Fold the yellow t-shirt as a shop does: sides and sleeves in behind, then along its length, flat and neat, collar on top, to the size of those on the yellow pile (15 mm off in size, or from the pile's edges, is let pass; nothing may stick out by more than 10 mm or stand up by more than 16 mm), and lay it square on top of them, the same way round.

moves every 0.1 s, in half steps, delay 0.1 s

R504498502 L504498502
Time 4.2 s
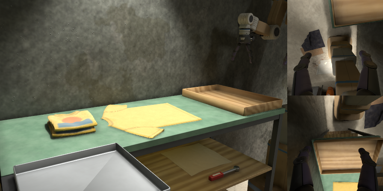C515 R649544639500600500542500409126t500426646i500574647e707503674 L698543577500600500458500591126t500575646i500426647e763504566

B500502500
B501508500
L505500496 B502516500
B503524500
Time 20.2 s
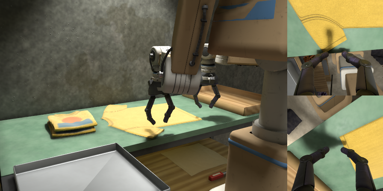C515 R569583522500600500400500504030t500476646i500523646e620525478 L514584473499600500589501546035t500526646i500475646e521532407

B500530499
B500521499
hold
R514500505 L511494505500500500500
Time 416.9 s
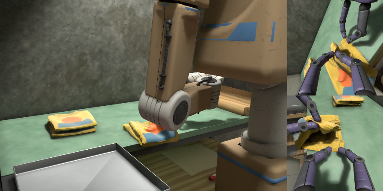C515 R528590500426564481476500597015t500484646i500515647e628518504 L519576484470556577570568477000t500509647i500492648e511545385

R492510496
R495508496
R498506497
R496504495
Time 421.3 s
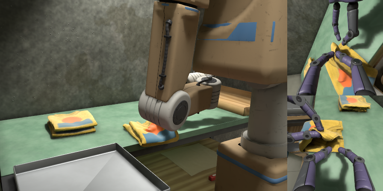C515 R524585500429565473464500593015t500484646i500515647e622515505 L519576484470556577570568477000t500509647i500492648e511545385

R521488522e518488511 L504500502499498498500
R523486525501502502500e519486516 L505502504
R524484527500502503500 L505504506499498498500
R526484526498502501500 L506506508500496497500
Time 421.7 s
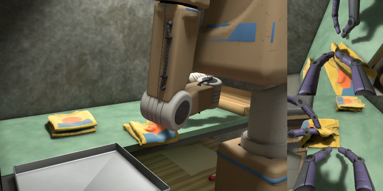C515 R529582505427563474466500594015t500484646i500515647e627513508 L520577485470557576571567477000t500509647i500492648e512545386

R524486527498502501500 L506508508
R523486525500502503500 L509508509499498498500
R522486523 L507510510
R520488520501502502500 L507510510499498498500
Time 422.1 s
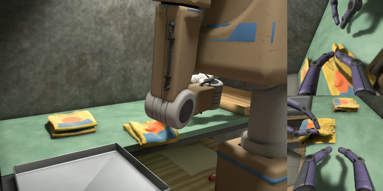C515 R534580512426562475467500595015t500484646i500515647e633511510 L521580488469558575572566479000t500509647i500492648e515545389

R516488515 L506508508498498497500
R511492509498502501500 L505508506498498497500
R506494505 L505510506499498498500
L502512506500498497500
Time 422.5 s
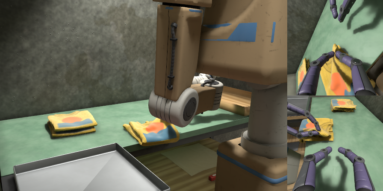C515 R537578515425561475469500595015t500484646i500515647e635510511 L522582490469559574573565479000t500509647i500492648e516545390

L502514506499498496500
L502514506498496497500e503496515
L502512506
L502510506499498498500
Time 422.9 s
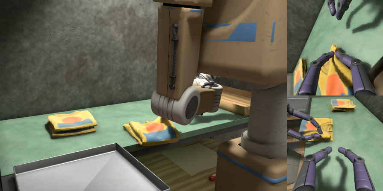C515 R537578515425561475469500595015t500484646i500515647e636510511 L523585492468561573575563480000t500509647i500492648e518544392

R500496497 L502510503
L501510502
L500510500
L499508498
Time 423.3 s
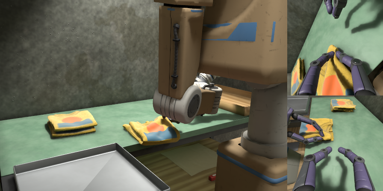C515 R537578515425561475469500595015t500484646i500515647e636510511 L523588493468561572576562481000t500509647i500492648e519544394

L499508498
L500506500
L500504500
hold
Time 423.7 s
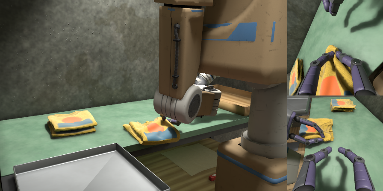C515 R537578515425561475469500595015t500484646i500515647e636510511 L523590494468561572576562480000t500509647i500492648e519544394

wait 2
L498498497
L496498498
L493498500
L490498500500498500500
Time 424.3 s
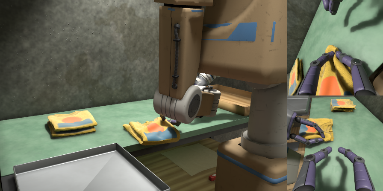C515 R537578515425561475469500595015t500484646i500515647e636510511 L523591494468561572576562480000t500509647i500492648e519544394

L490498500
hold
L496498498
hold
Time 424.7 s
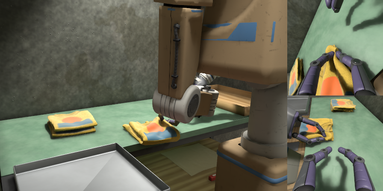C515 R537578515425561475469500595015t500484646i500515647e636510511 L521591494468561572576562481000t500509647i500492648e518544394

hold
hold
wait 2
L500496497e470496517
Le442490532
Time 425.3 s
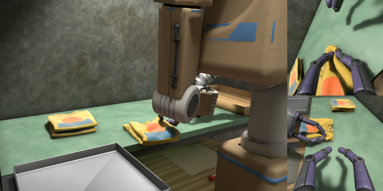C515 R537578515425561475469500595015t500484646i500515647e636510511 L521591494468562572576562481000t500509647i500492648e518544394

Le436482542
Le440476544
L499498498e444472546
Le449470545
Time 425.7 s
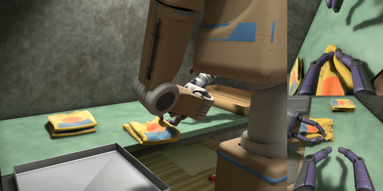C515 R537578515425561475469500595015t500484646i500515647e636510511 L521591494467561572576563481000t500509647i500492648e506541402

Le453466544
Le456464545
Le462462543
Le456452552
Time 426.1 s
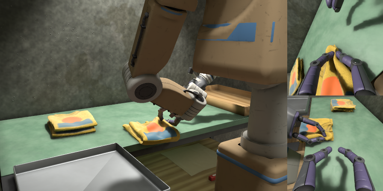C515 R537578515425561475469500595015t500484646i500515647e636510511 L521591494468561572576562481000t500509647i500492648e498535410

Le466456542
Lt500487494i500519491e471458538
Lt500498497i500506495
L500496497t500512498i500489498
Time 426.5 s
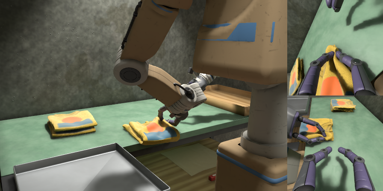C515 R537578515425561475469500595015t500484646i500515647e636510511 L521591494467561572576563482000t500509647i500492648e491526420

Lt500519499i500480499
Lt500519500i500478500
Lt500510500i500487500
Li500495500
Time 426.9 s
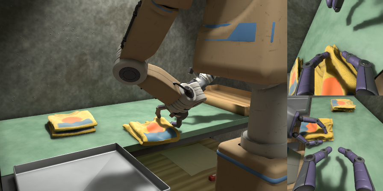C515 R537578515425561475469500595015t500484646i500515647e636510511 L521591494467561572576562481037t500528646i500474646e491525421

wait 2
L500496497
L502494499
L502494499
L503494498
L503496498
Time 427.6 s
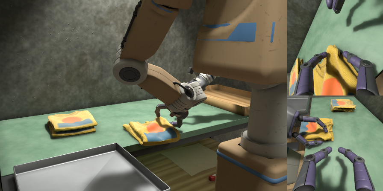C515 R537578515425561475469500595015t500484646i500515647e636510511 L521591495468562572576562481040t500529646i500472646e491525421

L504496499
L507496500
L510496500
L516496501
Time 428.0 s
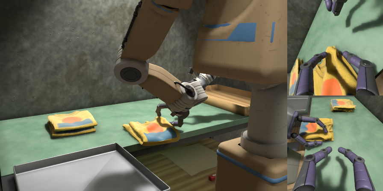C515 R537578515425561475469500595015t500484646i500515647e636510511 L522590495468561572576562481040t500529646i500472646e492525421

L518496501
L516496501
L512494499
L508488497
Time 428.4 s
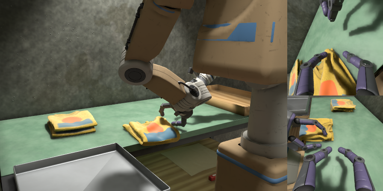C515 R537578515425561475469500595015t500484646i500515647e636510511 L525590496467561572576562481040t500529646i500472646e495526422

L504482495
L502476493
L504470495
L502468493
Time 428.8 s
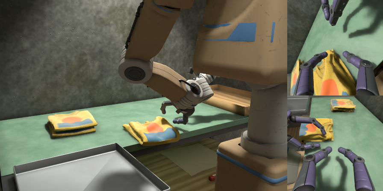C515 R537578515425561475469500595015t500484646i500515647e636510511 L527587495468562572576562481040t500529646i500472646e494525423

L501468492
L497470490498500497500e477484502
L492470486498502494500e468486496
L487470479498502494500
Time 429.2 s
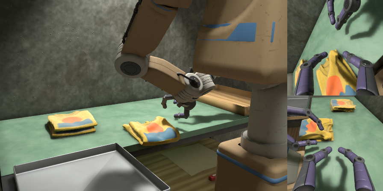C515 R537578515425561475469500595015t500484646i500515647e636510511 L527581494468562571577561480040t500529646i500472646e491521425

L484470475496500495500
L478466474498500497500
L476468470498500497500
L475470469496500495500
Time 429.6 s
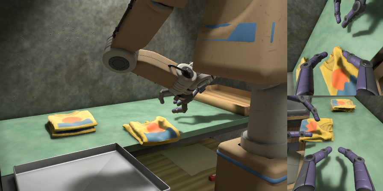C515 R537578515425561475469500595015t500484646i500515647e636510511 L524574489472565571579558478040t500529646i500472646e483517424

L475472469496500495500
L474472472498500494500
L477476472498502494500
L480480475498502497500
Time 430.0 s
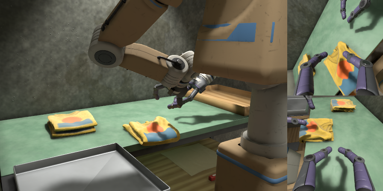C515 R537578515425561475469500595015t500484646i500515647e636510511 L518568483475568569581554477040t500529646i500472646e474514420

L485484479498500497500
L489488485496500495500
L493492490
L497496492
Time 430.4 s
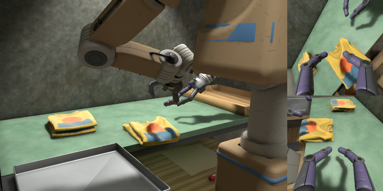C515 R537578515425561475469500595015t500484646i500515647e636510511 L515565480478570568583550474040t500529646i500472646e470515412

hold
L502498496500500500500
hold
hold
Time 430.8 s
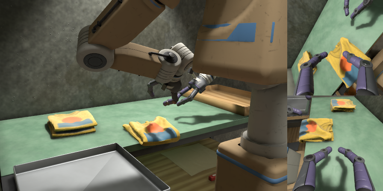C515 R537578515425561475469500595015t500484646i500515647e636510511 L514565479478571567583550474040t500529646i500472646e469515411

hold
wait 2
L504498495
hold
hold
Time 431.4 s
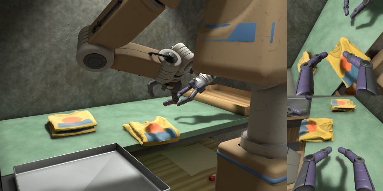C515 R537578515425561475469500595015t500484646i500515647e636510511 L514565479478571567583550474040t500529646i500472646e469515411

hold
Le500512483
Le497516472
L502496496e498520470
R500498497 Le502522472
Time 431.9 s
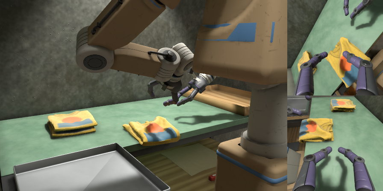C515 R537578515425561475469500595015t500484646i500515647e636510511 L514565479478571567583550474040t500529646i500472646e468516409

L502498496e504522472
Le507522475
Le510522480
Le513524483
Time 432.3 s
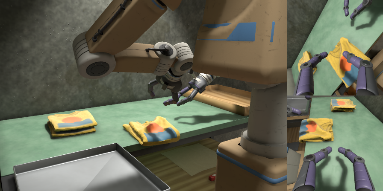C515 R537578515425561475469500595015t500484646i500515647e636510511 L514565479478571567583550475040t500529646i500472646e469519405

Le517524485
Le520524490
Le522520496
Le524522500
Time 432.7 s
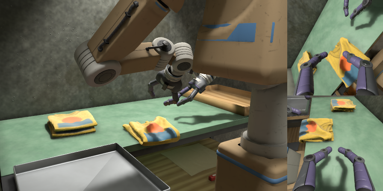C515 R537578515425561475469500595015t500484646i500515647e636510511 L515565479478571568583550474040t500529646i500472646e472524403

Le528522502
Le532524504
Le534522505
Le526516506
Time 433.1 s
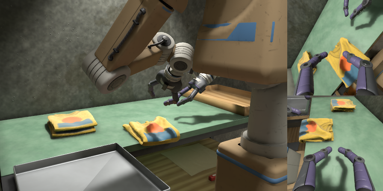C515 R537578515425561475469500595015t500484646i500515647e636510511 L514565479479570568583550475040t500529646i500472646e479529403

hold
hold
hold
L500498497
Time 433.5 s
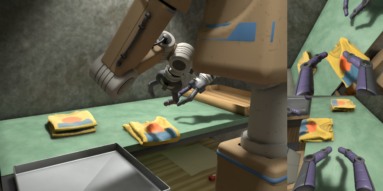C515 R537578515425561475469500595015t500484646i500515647e636510511 L515565479479571567583550474040t500529646i500472646e481530403

L506502495499502498500
L517510490495506496500
L528516484491510494500e505510486
L539522482488514494500e505512479
